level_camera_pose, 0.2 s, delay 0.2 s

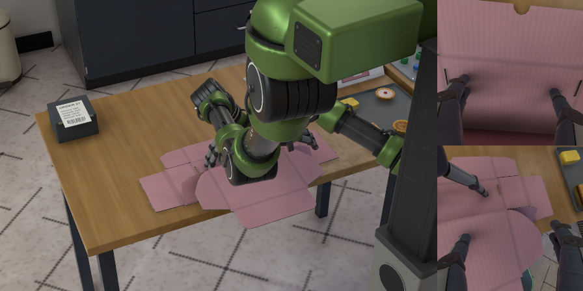R 162 1120 1400, 13 88 46, 94 -25 22, 126, tips 0 -76 145, 12 74 147, -12 74 147. L 25 1194 1468, -1 100 1, 92 1 39, 126, tips 0 76 145, 12 -74 147, -12 -74 146. Base. Camera 2009, -1 62 79, 100 1 0
R540780600513588546594475522126t500500500i500500500m500500500 L506798617499600501592501539126t500500500i500500500m500500500 B500500500

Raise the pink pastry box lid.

R538782606514588546594474521126t500499499 L506802616500600500592500538118t500494503i500506502m500508503
